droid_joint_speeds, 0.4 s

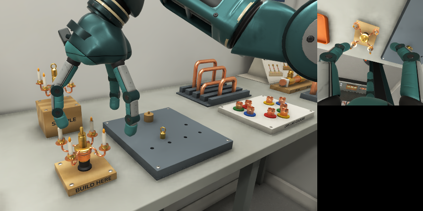R joints -10 15 101 31 -89 134, 481 131 120, 0 0 -100, -45 -89 0, 111, tips 0 -64 155, 55 32 156, -55 32 156. Torso joints 825. Camera 164 362 286, 60 -72 -36, -76 -65 4

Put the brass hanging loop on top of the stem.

[0.00, 0.00, 0.00, 0.00, 0.00, 0.00, 0.00, 0.000, -0.017, -0.003, 0.006, 0.004, -0.001, -0.007, 0.004, -0.001, 0.000]
